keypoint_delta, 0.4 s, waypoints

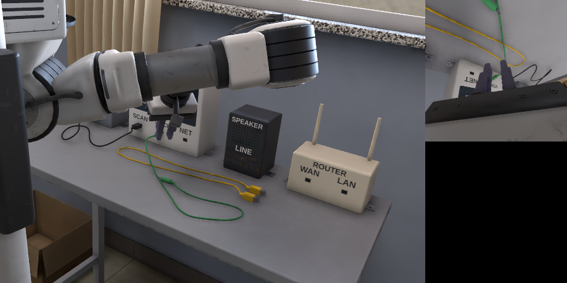R -81 429 1029, -17 91 39, -92 0 -40, 18. Camera 531, 4 39 92, 100 -10 0

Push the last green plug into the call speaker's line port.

R538520460454499488474499461
